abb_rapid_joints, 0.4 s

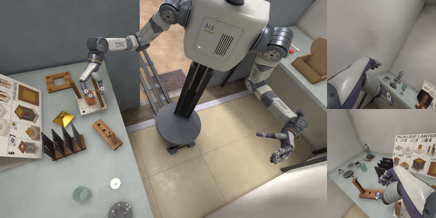R joints -15 31 35 119 62 -65 35, 462 -405 220, 37 62 -69, 87 -50 1, 27, tips 15 26 125, 21 67 126, 4 67 125, -13 69 122, -27 70 110. L joints -23 14 44 113 116 -62 -13, 384 360 257, 43 -88 -19, -86 -34 -40, 96, tips 15 12 123, 21 -106 124, 4 -106 125, -13 -107 122, -28 -104 102. Torso joints 788. Base. Camera 783 -21 855, -52 -10 -85, -38 92 12
T_ROB_R: MoveAbsJ [-15.1,31.3,34.8,118.7,62.2,-64.7,34.9], vmax, fine, tool0;
T_ROB_R: g_MoveTo 26.6;
T_ROB_R: Set_thumb [15.5,25.8,124.6];
T_ROB_R: Set_index [20.8,67.4,125.6];
T_ROB_R: Set_middle [4.2,67.3,125.3];
T_ROB_R: Set_ring [-12.7,68.5,121.7];
T_ROB_R: Set_little [-27.5,70.4,109.6];
T_ROB_L: MoveAbsJ [-23.4,14.4,44.1,112.8,115.5,-62.5,-13.3], vmax, fine, tool0;
T_ROB_L: g_MoveTo 96.0;
T_ROB_L: Set_thumb [15.0,12.0,123.1];
T_ROB_L: Set_index [21.1,-105.6,124.2];
T_ROB_L: Set_middle [4.0,-106.2,125.3];
T_ROB_L: Set_ring [-12.6,-106.9,121.5];
T_ROB_L: Set_little [-28.1,-104.4,102.2];
Set_torso [788.1];
Set_base [0.0,0.0,0.0];

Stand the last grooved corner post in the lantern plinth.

T_ROB_R: MoveAbsJ [-1.5,31.7,17.7,114.9,52.3,-65.9,40.2], vmax, fine, tool0;
T_ROB_R: Set_thumb [15.8,25.6,124.7];
T_ROB_R: Set_index [21.6,67.6,125.8];
T_ROB_R: Set_middle [4.3,67.4,125.4];
T_ROB_R: Set_ring [-12.6,68.6,121.7];
T_ROB_R: Set_little [-27.4,69.7,109.6];
